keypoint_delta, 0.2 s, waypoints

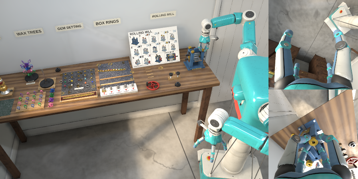R 499 1078 1648, 2 100 0, -89 1 -46, 23, tips 0 -18 123, 18 0 123, 0 19 124, -18 0 124. L 323 1024 692, -1 100 0, 13 0 99, 126, tips 0 73 123, 73 0 123, 0 -73 123, -73 0 123. Base. Camera 1252, -3 67 74, 100 5 0

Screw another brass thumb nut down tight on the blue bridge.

R500497500491501517511500480t500497499i503500499m500503499r497500499 L500500500 B500500500
